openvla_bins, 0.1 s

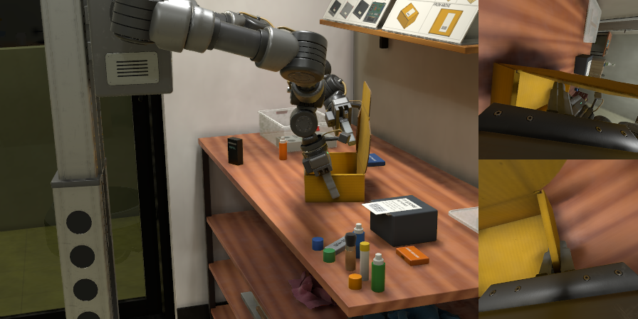R 251 87 1930, 41 89 21, -8 27 -96, 9. L 317 -54 2069, 20 75 -63, -8 -63 -77, 0. Base. Camera 1406, -3 -96 -26

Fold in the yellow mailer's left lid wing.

128 128 128 128 128 128 0 131 129 127 128 128 128 0 128 128 128
